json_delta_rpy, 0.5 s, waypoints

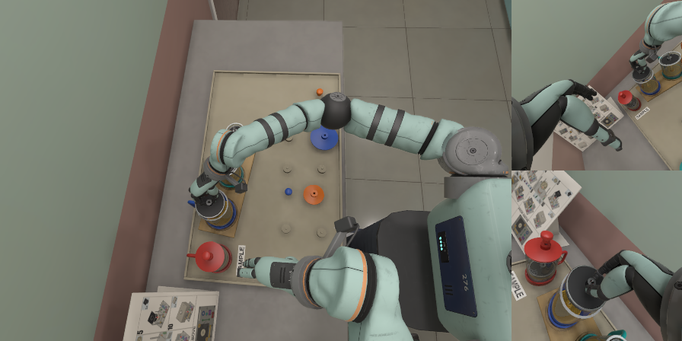R 651 -128 1079, -7 23 -97, 94 34 1, 4, tips 13 28 104, 13 52 105, 6 37 55. L 467 34 1310, 0 0 -100, -100 0 0, 81, tips 13 10 103, 18 -89 104, 3 -90 105. Base. Camera 462 37 1854, 8 -31 -95, -100 -7 -7

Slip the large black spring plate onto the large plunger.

{"right": {"position": {"x": -0.2, "y": -1.4, "z": -26.9}, "grip": 0.00, "thumb": {"thumb_x": 0.8, "thumb_y": 4.4, "thumb_z": -1.2}, "index": {"index_x": 0.6, "index_y": -4.7, "index_z": -1.3}, "middle": {"middle_x": 0.0, "middle_y": 0.0, "middle_z": 0.2}}, "left": {"position": {"x": -0.4, "y": -0.1, "z": 0.1}}, "base": {"forward": 0.1, "left": 0.1, "turn_left": 0.0}}
